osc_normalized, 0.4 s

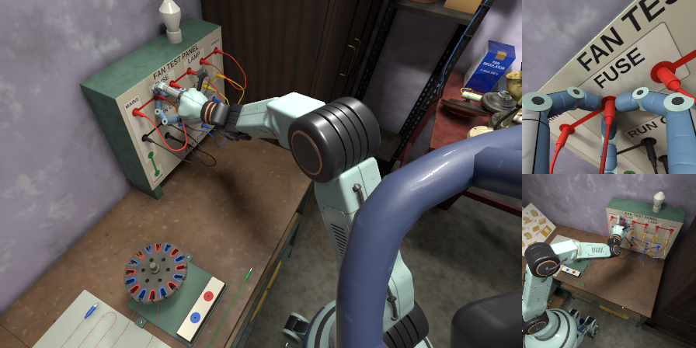R 673 -229 366, 100 9 -1, 2 -36 -93, 19, tips 0 -18 133, 14 8 132, -15 9 132. Base. Camera 140 236 852, 26 -58 -77, -88 -46 5

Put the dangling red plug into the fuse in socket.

[-0.288, -0.094, -0.014, 0.034, 0.065, -0.097, 0.56, 0.000, -0.016, -0.002, 0.034, 0.020, -0.003, -0.015, 0.012, -0.002, 0.000, 0.000, 0.000]
